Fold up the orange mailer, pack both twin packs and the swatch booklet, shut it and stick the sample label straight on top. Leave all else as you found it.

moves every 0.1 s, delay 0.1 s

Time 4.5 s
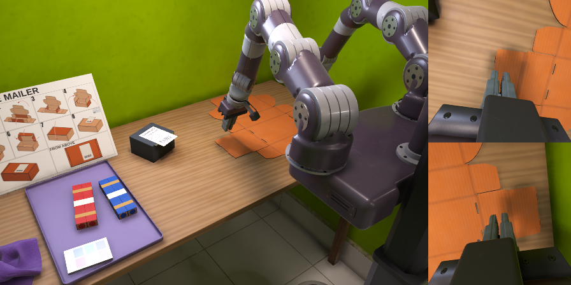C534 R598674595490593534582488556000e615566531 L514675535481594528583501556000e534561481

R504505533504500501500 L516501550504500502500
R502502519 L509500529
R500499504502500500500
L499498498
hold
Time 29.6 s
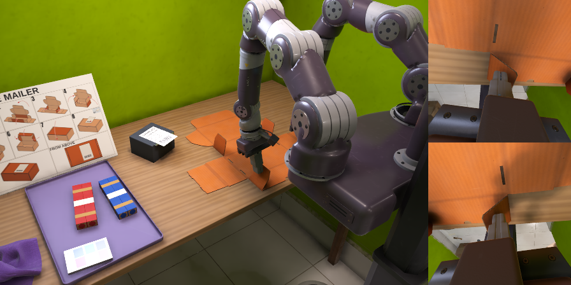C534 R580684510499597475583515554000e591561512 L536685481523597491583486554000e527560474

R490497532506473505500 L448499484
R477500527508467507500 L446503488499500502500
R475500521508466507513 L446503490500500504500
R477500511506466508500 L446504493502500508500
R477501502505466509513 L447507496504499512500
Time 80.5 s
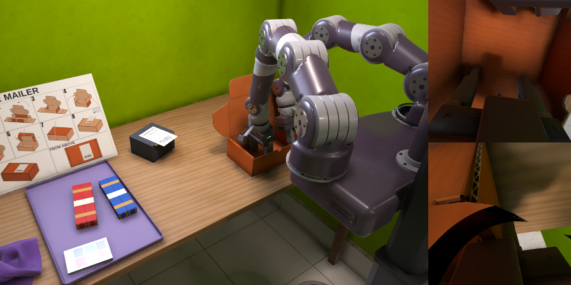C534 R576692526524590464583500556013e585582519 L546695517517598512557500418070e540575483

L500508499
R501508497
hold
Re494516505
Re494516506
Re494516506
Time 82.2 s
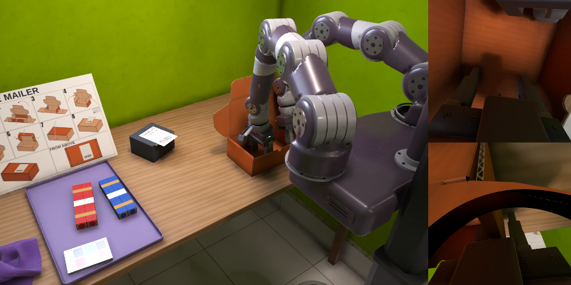C534 R576690526522592468582500557030e585579518 L546695517518598511557499418070e541575483

R504450501514495513500 L497444493
R503448503513489515500 L494447489
R503454507508478514500 L481465479
R504463511504468513500 L468484468
R505467512502463512500 L460494462
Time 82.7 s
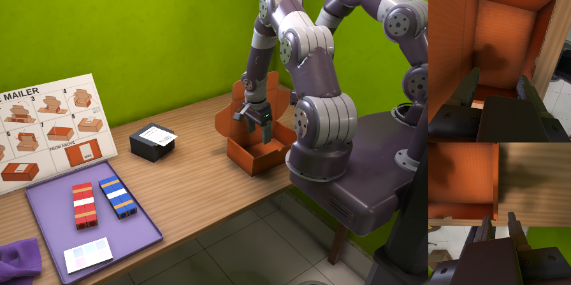C534 R579665529502600491565505576030e596548509 L539671511517598512557500418070e538553474

R505467512502462511500 L458497458
R504468513502462511500 L459498456
R501470515502462511500 L459498456499497501500
R493474523502462511500 L458499459498490501500
R484479533502462511500 L455501463496483501500
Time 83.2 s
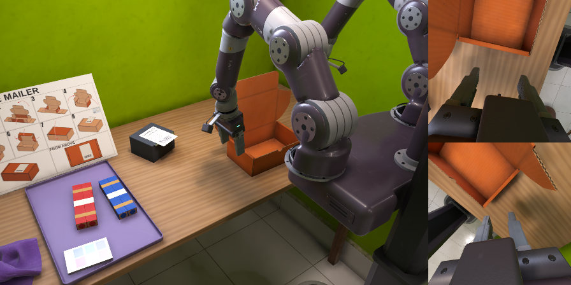C534 R580647537486599493496507600030e609536504 L514669490517598513560500420070e521548462

R475484542502462510500 L453503466495474501500
R472489544502465509500 L452504469494466501500
R482494527502479505500 L451503470494463501500
R495498508501493502500 L451503469494463501500
R500499499 L451503468494463501500
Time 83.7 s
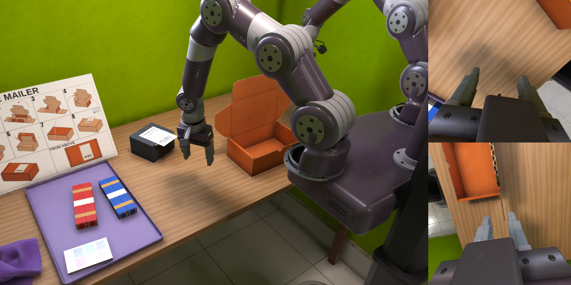C534 R570640556478597486443499582030e608544514 L487671475510599511593495464070e506550451

L451503468494462501497
L451503470494462502500
L451503471493463502500
Re498495503 L451503470494463501500
L454503471494465501500
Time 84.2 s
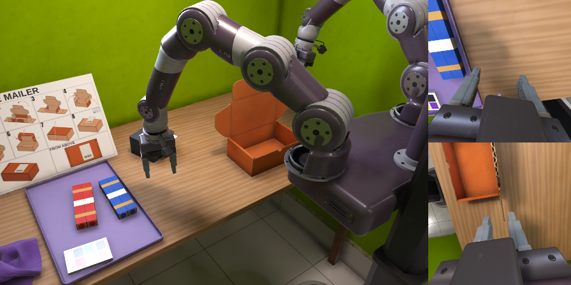C534 R570640556478596486443499582030e608544514 L459673461502600504594496534067e493556441

L472501481496478502500
Re498495503 L491499493498492502500
hold
hold
hold
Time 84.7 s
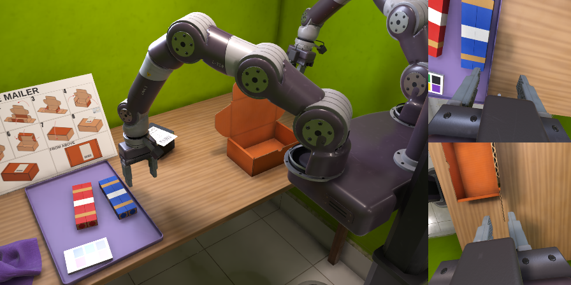C534 R570640556478597486443499582030e608544514 L449673455500600500582500558067e488561437

Re498495503
hold
R502500499
L501499499
R502499500
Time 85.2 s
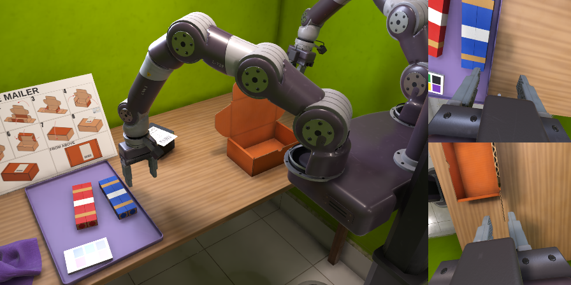C534 R570641556478597486443499582030e608544514 L448674455500600500582500558067e488561437

hold
hold
R502500500
R504500499 B502502500
R506499499 B503504500
R507499499 B505505500
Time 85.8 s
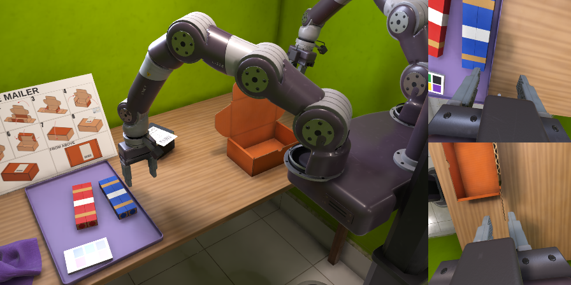C534 R571641556478596486443499582030e608544514 L448673455500600500582500558067e488561437

R510499499 B506507500
R512499499 B507509500
R513499498 B508510500
R514499498 B509510500
R515499498 B509511500
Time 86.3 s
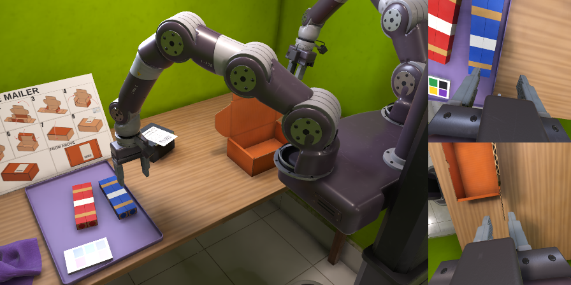C534 R571640556478596486443499582030e605542514 L442674456500600500582500558067e483561438

R516500498 B510512500
R516500498 B510512500
R515499499 B509511500
R515499499 B508510500
R513499498 B508509500
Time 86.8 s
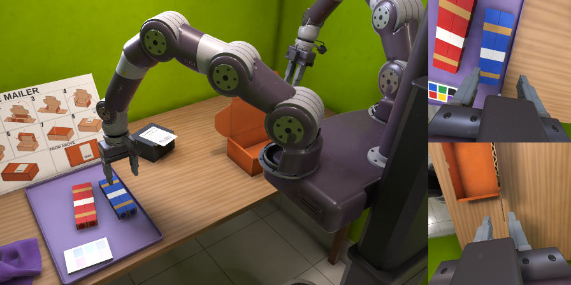C534 R570641556478597486443499582030e602540515 L434674457500600500582500558067e474561439

R511499499 B507508500
R510500499 B506507500
R508500499 B504505500
R505499499 B502503500
hold
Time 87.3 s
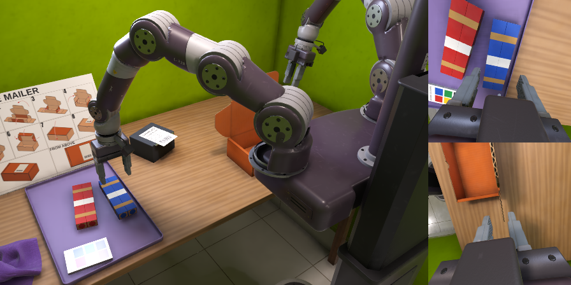C534 R570641556478597486443499582030e599539515 L429674458500600500582500558067e469561440

hold
hold
hold
hold
hold
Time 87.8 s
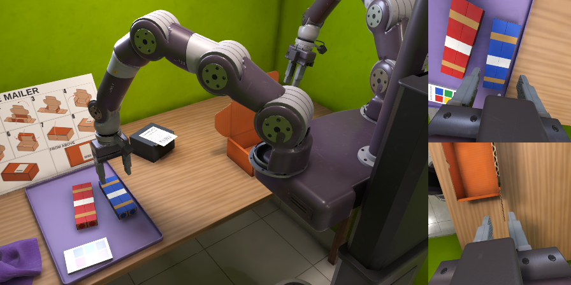C534 R570641556478597486443499582030e599539515 L429674458500600500582500558067e469561440

hold
L501516499500501500497
L500532498500502500500
L499536498
L499531499
L501521499
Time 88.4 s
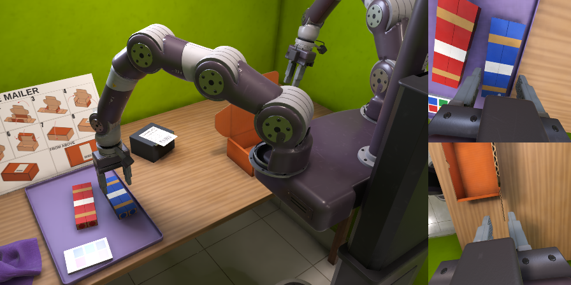C534 R570641556478597486443499582030e599539515 L429685457501600499583500556064e466570441

L501511500
L501504500
hold
hold
L501499499500500500497
hold
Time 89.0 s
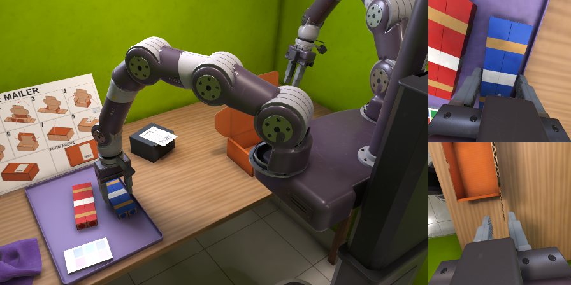C534 R570641556478597486443499582030e599539515 L429691457500600500583500556064e464576441

hold
L501498500500500500497
hold
L501499500500500501497
hold
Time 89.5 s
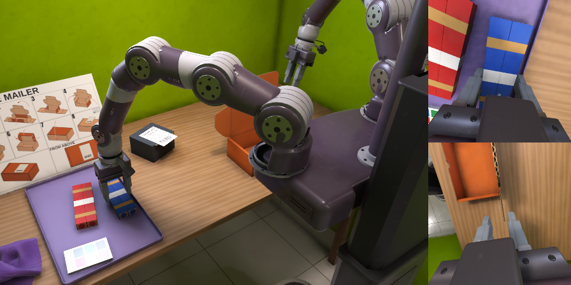C534 R570641556478597486443499582030e599539515 L429691457500600500583500556058e464576441

L501499500500500500497
hold
L501499499500500500497
L501498499
L501494499
L501486500500500500497
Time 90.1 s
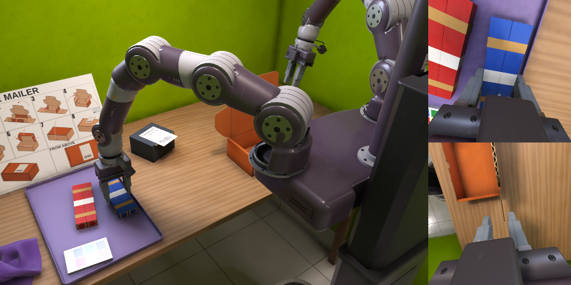C534 R570641556478597486443499582030e599539515 L429691457500600500583500556055e465575441

L501472500
L502464499
L502475499
L501491500
hold
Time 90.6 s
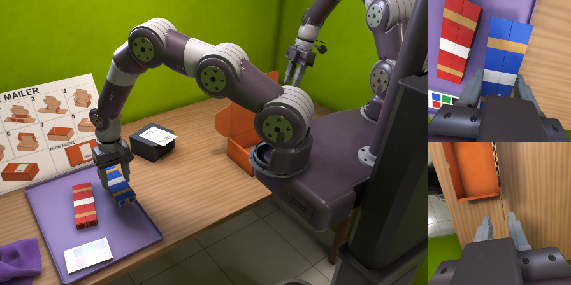C534 R571641556478597486443499582030e599539515 L429679457500600500583500556055e467565440

hold
L518489502500516500500
L536479505500532500500
L545478508500535500500
L549483513500532500500
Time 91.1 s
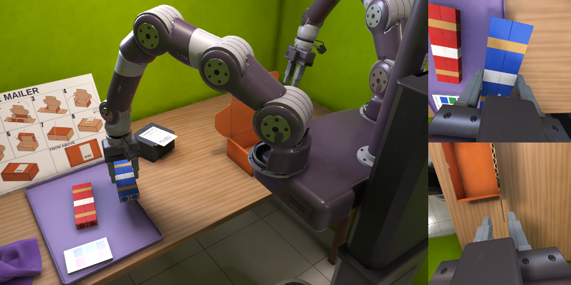C534 R570641556478597486443499582030e599539515 L438674458499600500596500529055e471558441

L554489520500528499500
L558494525500524499500
L560497527500522499500
L561498528500522499500
L561497528500522499500
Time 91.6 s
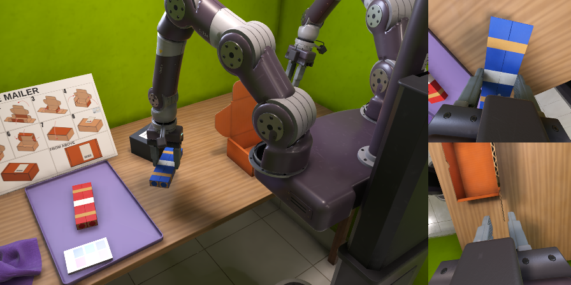C534 R570641556478597486443499582030e599539515 L469670469499600500598501480055e486547451

L561497528500522499500
L561498528501521499500
L561498528501521499500
L559498530500520499500
L557498533500519499500
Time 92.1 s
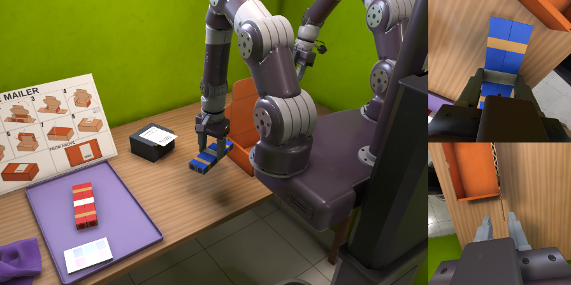C534 R571641556478597486443499582030e599539515 L503669483499600500582501443055e508544464

L554498537501516499500
L551498541501513499500
L549499544501511498500
L548500545501510498500
L545502544501509499500
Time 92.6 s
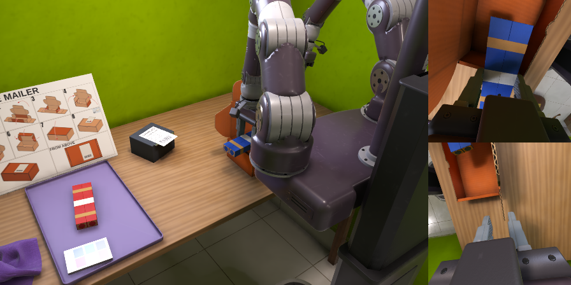C534 R571641556478597486443499582030e599539515 L532668504499600500564500423055e531546474

L541507540501508499500
L530523529501505499500
L517538517501503499500
L507545509
L502543503
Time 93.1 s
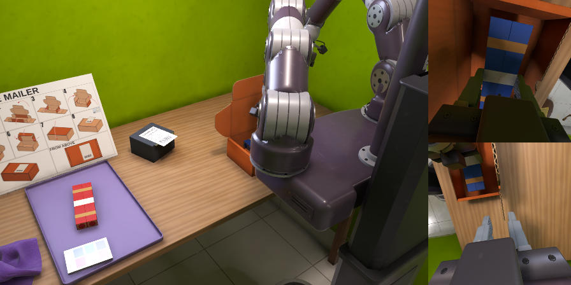C534 R571641556478597486443499582030e599539515 L549681519499600500556500417055e544561482

L500529500
L500514499
hold
hold
hold
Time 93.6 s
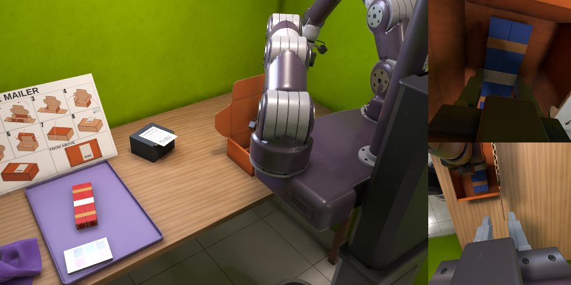C534 R571641556478597486443499582030e599539515 L549692520500600501556501417055e545572486

L500501499500500500515
hold
hold
hold
L500495498
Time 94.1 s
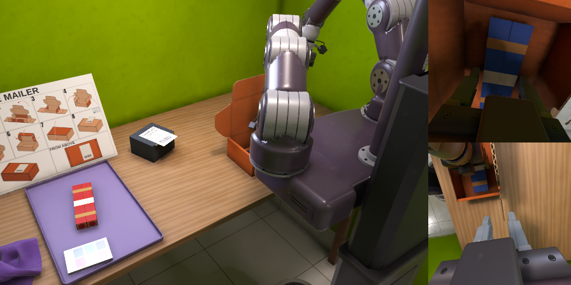C534 R571641556478597486443499582030e599539515 L549692520500600500555500417070e545573486

L500475498
L500454497
L496449492
L489456485
L473474473
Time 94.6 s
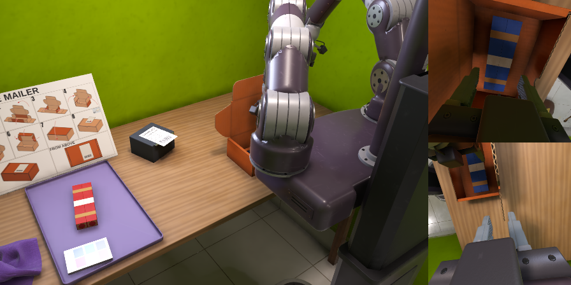C534 R571641556478596486443499582030e599539515 L548674518500600501556501417070e544559481

L459491462
Re500502501 L453498457e467484490
L452499455
L452499455499499501500
L451499457499497501500
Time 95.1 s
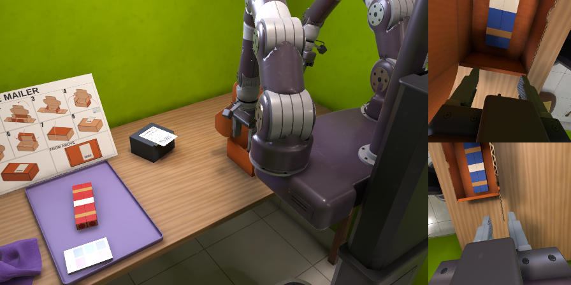C534 R571641556478596486443499582030e599539515 L524670499501600501556501417070e529547474

L450500462499492500500
L449501467499487500500
L448501471499483501500
L447502473499481501500
L447502474500480501500
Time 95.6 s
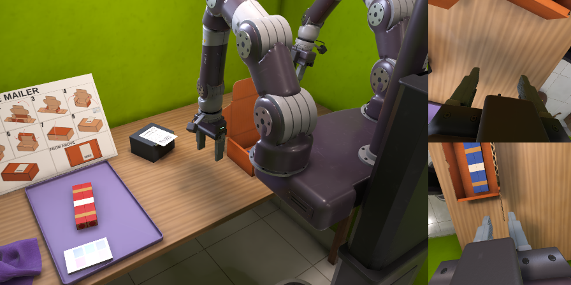C534 R571641556478597486443499582030e599539515 L495670483501600501572500431070e507545465

L447501475500480501500
L447501474499480501500
L447502474499480501500
L447502474499480501500
L447501475499480501500
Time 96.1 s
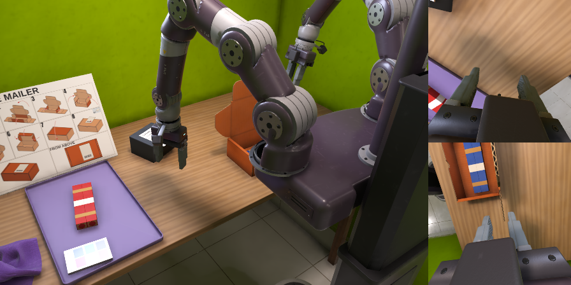C534 R570641556478597486443499582030e599539515 L466671471501600501593499462070e488548454

L448501475500480501500
L447501475500479501497
L447501474499479501500
L447501474499480501500
L447502475500480501500
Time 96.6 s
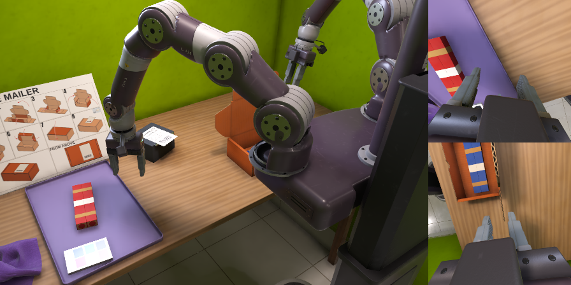C534 R570641556478597486443499582030e599539515 L436672460501600501600499500067e473556442

L448502475500480501500
L448501475500480501500
L451501476500482501500
L470500485499489501500
L491500494499496501500
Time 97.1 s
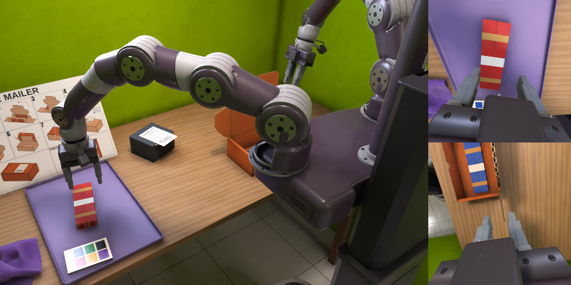C534 R570641556478597486443499582030e599539515 L408673449501600501594499534067e462572433

hold
hold
L501498500
hold
hold
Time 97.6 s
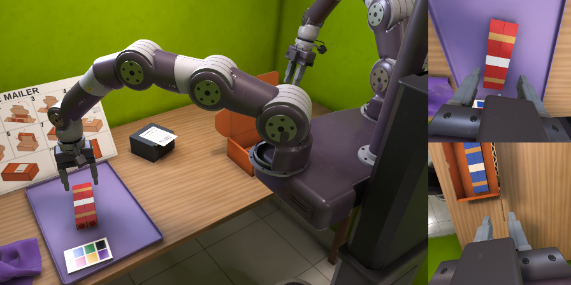C534 R570641556478597486443499582030e599539515 L407673448500600500593500536067e461574432

L501498500
hold
hold
hold
L500516498500499500500
L498533498
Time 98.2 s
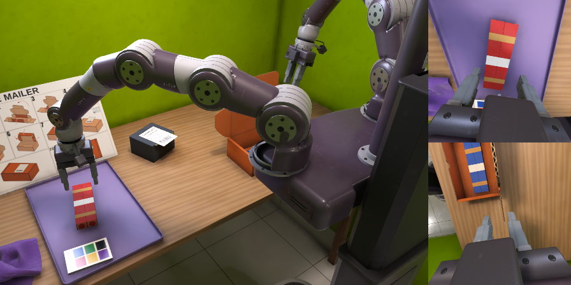C534 R570641556478597486443499582030e599539515 L407673448500600500593500536067e461574432

L499536498
L500531499500499501500
L501521500
L501511500
L501504500
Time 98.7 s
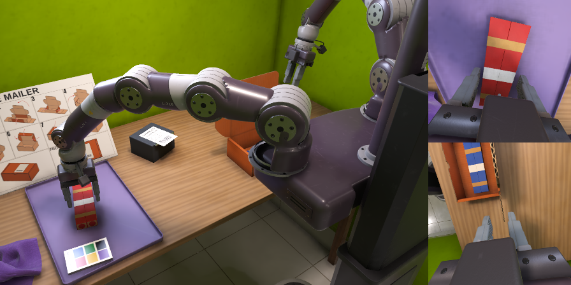C534 R570641556478597486443499582030e599539515 L406690448500600500593500537067e459589432

hold
hold
L501498499501500500497
hold
L501499500500500500497
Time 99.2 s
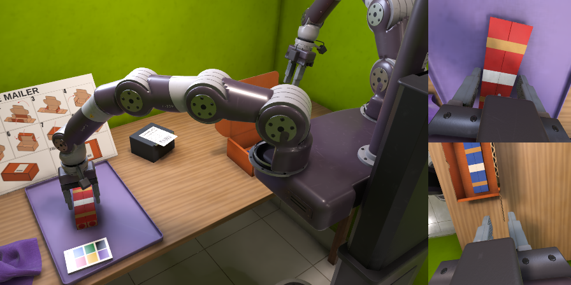C534 R570641556478597486443499582030e599539515 L406691448500600501593500537064e459590432

L501499500500500500497
L501498500500500500497
L501498499500500501497
L501499500500500501497
L502499500500500500497
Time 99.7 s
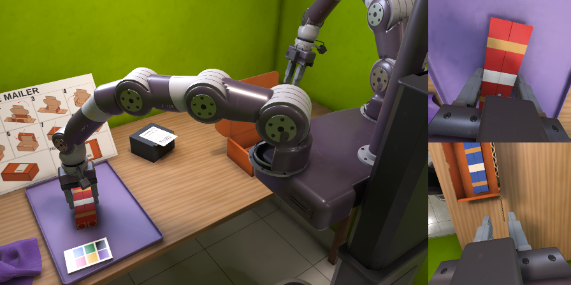C534 R570641556478597486443499582030e599539515 L406691448500600501593500537057e459590432

L502499500500500500497
hold
L501498500500500500497
L501493499
L501485499500500500497
L502472500
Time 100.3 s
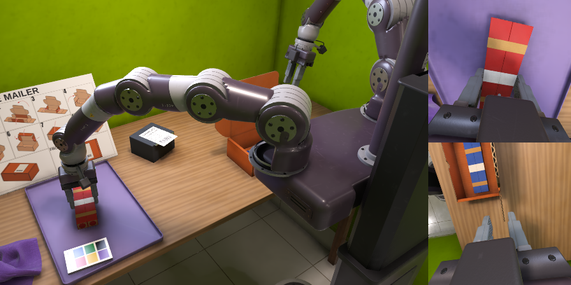C534 R570641556478597486443499582030e599539515 L406690448500600501593500537055e459589432

L502464500
L502474500
hold
hold
hold
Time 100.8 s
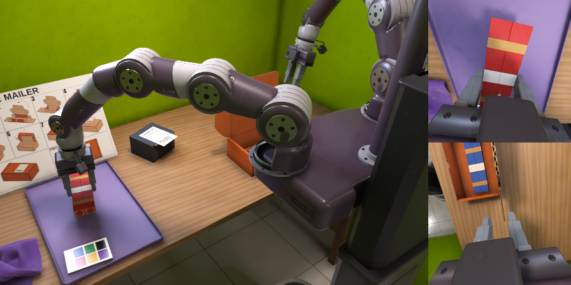C534 R570641556478597486443499582030e599539515 L406679448500600501593500537055e460579432

L522487501500516500500
L544476503500531500500
L554476509499531500500
L557484515499526500500
L558491522500521499500
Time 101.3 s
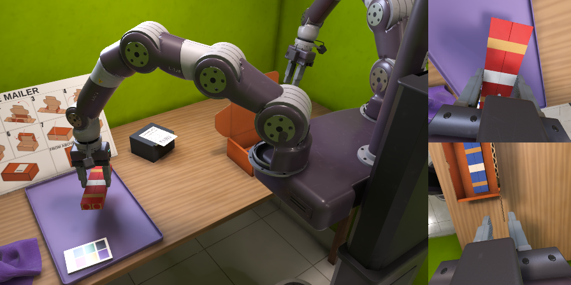C534 R570641556478597486443499582030e599539515 L421672449499600500600501504055e466562434

L559496527500517499500
L560498529500515499500
L561498529500514499500
L561497529500514499500
L560497529500514499500
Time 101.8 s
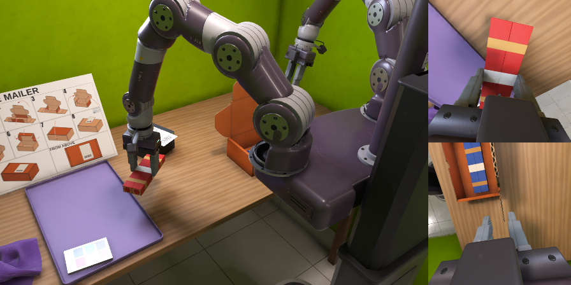C534 R570641556478597486443499582030e599539515 L454670462499600500596501471055e481549445

L560498529500514498500
L560499529500514498500
L560498528501514499500
L560498528501514499500
L560498529500514499500
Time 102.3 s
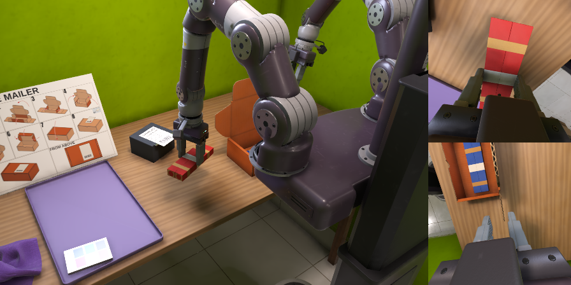C534 R570641556478597486443499582030e599539515 L487669476499600500585501447055e500544459

L559498531500514499500
L557499534501512499500
L554499538501511498500
L550499542501510498500
L548499545501509499500
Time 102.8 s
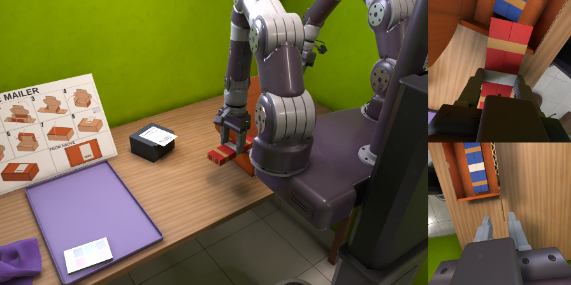C534 R571641556478597486443499582030e599539515 L519668492499600499569500428055e524545470

L548499547501508499500
L547501545501508499500
L539511537501507499500
L529523529501505498500
L516534518
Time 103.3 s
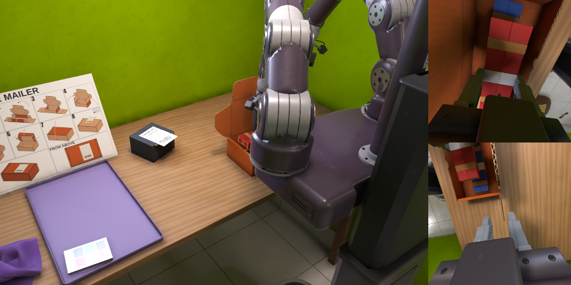C534 R571641556478597486443499582030e599539515 L545670515499600499557500418055e542553478

L505539507
L501529501501500500500
L500514499
L501504499
hold
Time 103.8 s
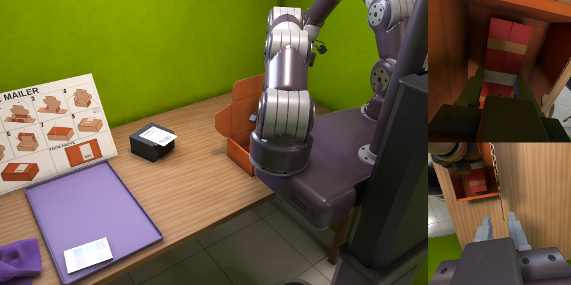C534 R571641556478597486443499582030e599539515 L549686520500600499556500417055e545568484

hold
L500502498500500500515
hold
hold
hold
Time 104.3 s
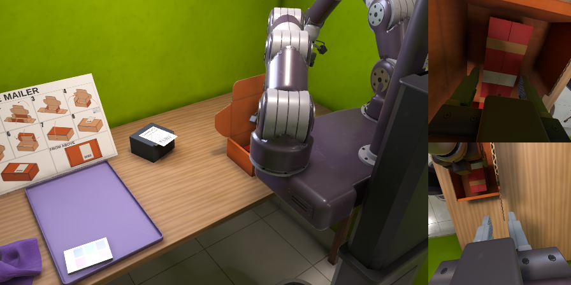C534 R571641556478596486443499582030e599539515 L549686519500600500555500417070e545568484

L500495499
L500474498
L498455494
L485460483
L470476470
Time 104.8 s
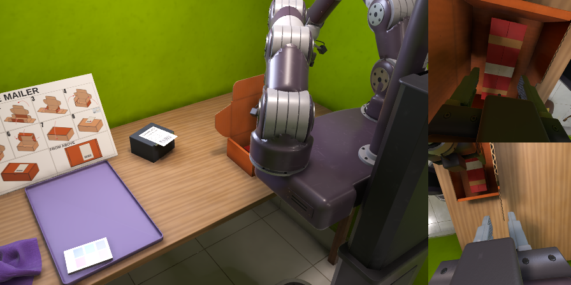C534 R571641556478596486443499582030e599539515 L549676519500600500555500417070e544559481

L459489461
L453496456
L451498455
L451498454
L452499454
